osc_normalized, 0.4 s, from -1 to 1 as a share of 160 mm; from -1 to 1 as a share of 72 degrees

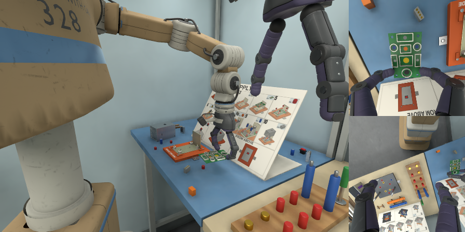R 393 -115 309, 0 0 -100, 0 100 0, 126, tips 0 -74 146, 0 74 147. L 421 194 60, 1 0 -100, -24 97 0, 50, tips 0 33 133, 0 -33 134. Base. Camera 238 -349 350, 5 96 -27, 100 -6 -3

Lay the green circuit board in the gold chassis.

[0.000, 0.005, 0.001, 0.000, 0.000, 0.000, -1.00, 0.000, 0.000, 0.000, 0.000, 0.000, 0.000, -0.245, 0.501, 0.215, 0.003, -0.004, 0.067, 0.45, 0.000, 0.000, 0.000, 0.000, 0.000, 0.000, 0.000, 0.000, 0.000]
